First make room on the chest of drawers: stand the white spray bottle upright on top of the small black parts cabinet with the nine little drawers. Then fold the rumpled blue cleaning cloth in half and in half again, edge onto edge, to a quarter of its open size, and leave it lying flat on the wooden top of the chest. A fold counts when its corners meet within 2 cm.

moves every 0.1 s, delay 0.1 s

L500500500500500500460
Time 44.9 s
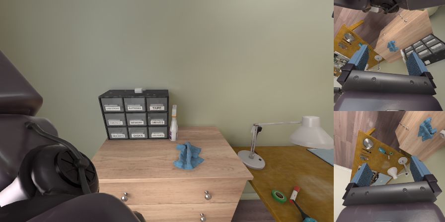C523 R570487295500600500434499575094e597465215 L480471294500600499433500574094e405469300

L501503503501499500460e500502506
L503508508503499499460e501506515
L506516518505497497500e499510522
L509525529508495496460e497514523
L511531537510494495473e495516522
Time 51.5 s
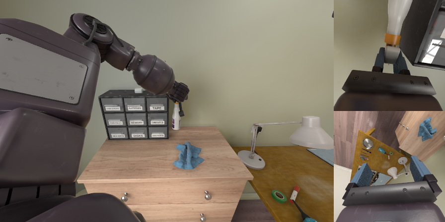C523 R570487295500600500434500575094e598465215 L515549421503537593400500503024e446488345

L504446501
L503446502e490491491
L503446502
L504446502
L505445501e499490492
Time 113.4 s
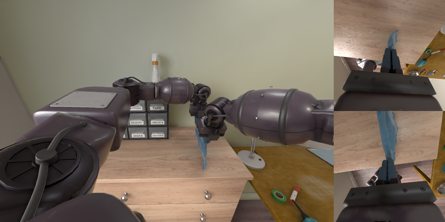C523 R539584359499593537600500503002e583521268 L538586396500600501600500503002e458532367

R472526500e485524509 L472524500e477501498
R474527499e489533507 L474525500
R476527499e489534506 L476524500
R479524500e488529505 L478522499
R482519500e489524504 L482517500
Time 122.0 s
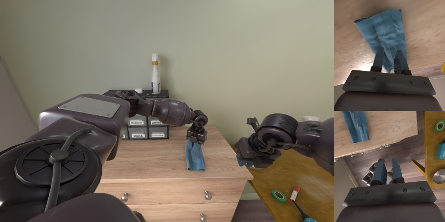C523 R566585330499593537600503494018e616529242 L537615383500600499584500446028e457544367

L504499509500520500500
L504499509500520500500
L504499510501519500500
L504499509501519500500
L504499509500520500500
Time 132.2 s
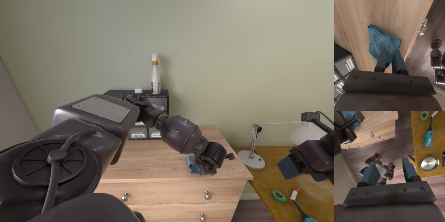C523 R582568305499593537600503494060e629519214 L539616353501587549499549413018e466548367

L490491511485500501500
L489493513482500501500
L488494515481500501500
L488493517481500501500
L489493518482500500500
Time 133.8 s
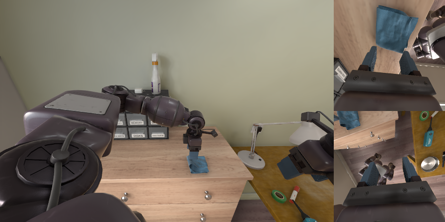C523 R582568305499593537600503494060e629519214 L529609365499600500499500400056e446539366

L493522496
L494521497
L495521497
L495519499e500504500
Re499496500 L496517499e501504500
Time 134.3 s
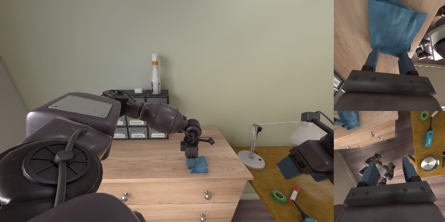C523 R582568305499593537600503494060e629519214 L526619364499600500498500400050e445544366

L498512500
L499509500
L499507500
L501505500
hold
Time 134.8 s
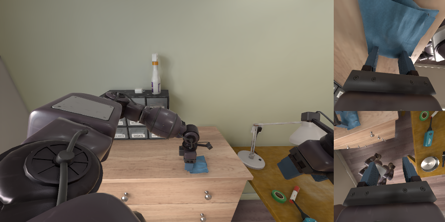C523 R582568305499593537600503494060e629518214 L525625363500600500498500400050e446545366

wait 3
L500500500
L500498500
L501492501
L501486501501499500500
L503480501
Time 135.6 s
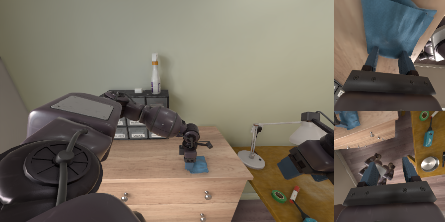C523 R582568305499593537600503494060e629518214 L525623363499600500498500400050e446545365

L505479500
L509479501
L510481501
L508485501
L505490501
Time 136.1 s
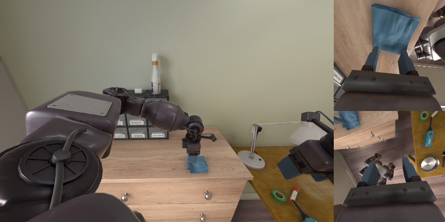C523 R582568305499593537600503494060e629518214 L528613364500600500499500400050e446541366

hold
hold
hold
L498503498
L496507495
L492513491499500499500
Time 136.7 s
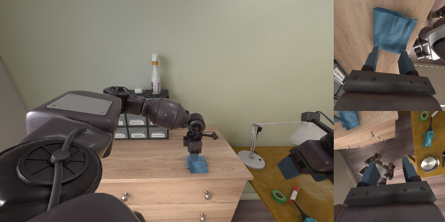C523 R582568305499593537600503494060e629518214 L529611364500600500499500400050e447540366

L490518488
L491520490
L495520493
L498519497
L499517499
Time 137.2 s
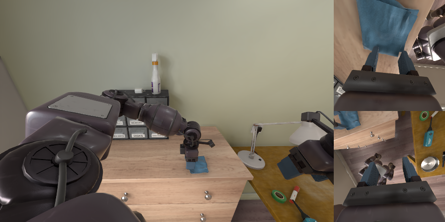C523 R582568305499593537600503494060e629518214 L525620359500600500499500400050e445544366

L499512500
L500508500
hold
L500503500
hold
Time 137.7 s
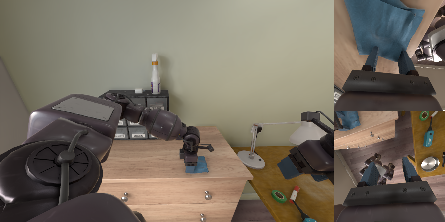C523 R582568305499593537600503494060e629518214 L525625359501600500499500400050e446547366

hold
L500500500
L500495500
L500487500
L500479500
L499473499e496483500
L498470498e495480500
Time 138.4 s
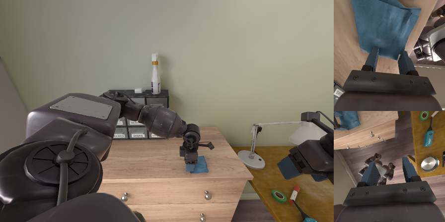C523 R582568305499593537600503494060e629518214 L525620359500600500499500400050e445544365

L496465497
L494461496
L494458496
L494462495
L496471496
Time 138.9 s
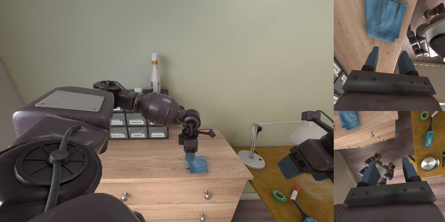C523 R582567305499593537600503494060e629517214 L523601357501600500499500400050e440533364

L497481498
L498491499
hold
hold
hold
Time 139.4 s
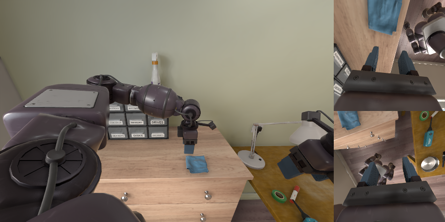C523 R582567305499593537600503494060e629517214 L522592356501600499499499400050e437529364

hold
hold
hold
hold
hold
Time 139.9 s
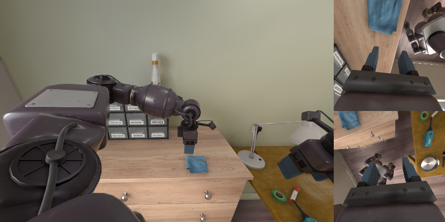C523 R582567305499593537600503494060e629517214 L522592356501600499499499400050e437529364

hold
hold
hold
hold
hold
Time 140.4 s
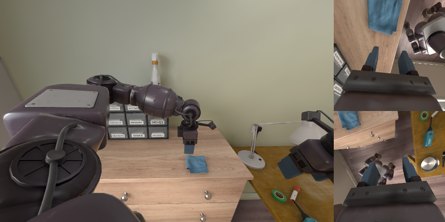C523 R582567305499593537600503494060e629517214 L522592356501600499499499400050e437529363

done
